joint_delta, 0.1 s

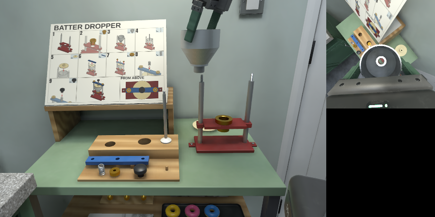R joints 43 19 88 13 56 -36, 400 -345 363, 35 -7 -93, -21 -98 -1, 104. Torso joints 516. Camera 246 261 392, 38 -85 -36, -92 -40 -4

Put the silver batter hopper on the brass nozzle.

R570511494525513415490
